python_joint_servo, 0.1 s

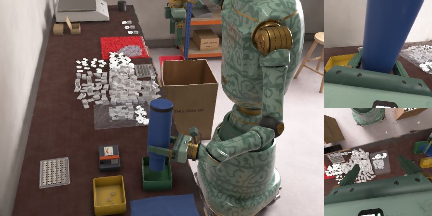R joints 132 4 -95 90 -93 107 -130, 408 52 385, 0 0 -100, 0 100 0, 110. L joints 7 21 25 90 121 -56 104, 543 403 140, 91 -41 0, -41 -90 -15, 72. Torso joints 270. Camera 715 1370 931, -16 -82 -55, -98 18 3
right.servo_j([2.296, 0.063, -1.650, 1.566, -1.620, 1.864, -2.263])
right.gripper.move(0.110)
left.servo_j([0.116, 0.361, 0.443, 1.575, 2.109, -0.985, 1.809])
left.gripper.move(0.072)
torso.move(0.270)

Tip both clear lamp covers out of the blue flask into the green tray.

right.servo_j([2.296, 0.064, -1.650, 1.568, -1.620, 1.864, -2.262])
left.servo_j([0.161, 0.472, 0.403, 1.463, 2.214, -0.966, 2.073])
left.gripper.move(0.061)
